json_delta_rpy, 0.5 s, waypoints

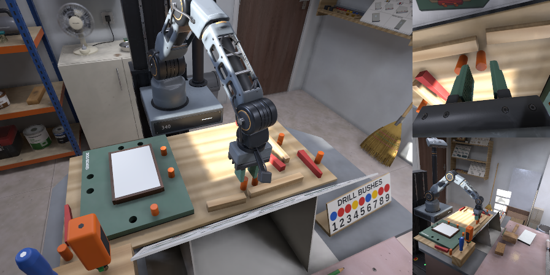R 553 97 932, 0 0 -100, 0 -100 0, 30. Base. Camera 932 -168 1420, -72 28 -63, 35 94 1

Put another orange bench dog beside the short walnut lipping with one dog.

{"arm": {"position": {"x": -1.0, "y": 0.4, "z": -21.6}, "rotation": {"roll": 0.2, "pitch": 0.0, "yaw": 0.0}}}
